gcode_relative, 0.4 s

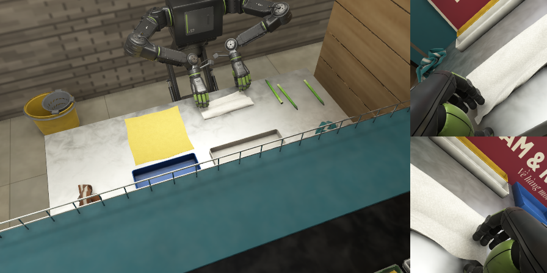R 483 -112 882, 24 0 -97, 97 1 24, 36, tips 15 22 124, 21 73 125, 4 73 125, -13 73 122, -28 75 109. L 440 102 884, 24 1 -97, -97 -1 -24, 36, tips 15 -21 124, 21 -72 126, 4 -73 125, -13 -73 122, -28 -75 109. Base. Camera 1711 -509 2164, -61 20 -77, 33 94 -2

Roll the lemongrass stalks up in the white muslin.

T1 G91 G1 X1.3 Y16.5 Z37.3 A0.0 B2.6 C0.0 S40.7
T1 M100 (thumb) 0.1 -3.2 0.0
T1 M100 (index) 0.0 2.0 0.3
T1 M100 (middle) 0.0 2.3 0.8
T1 M100 (ring) -0.1 2.9 0.1
T1 M100 (little) -0.3 3.1 0.2
T2 G91 G1 X-2.0 Y15.1 Z27.0 A-0.1 B0.8 C-2.6 S36.1
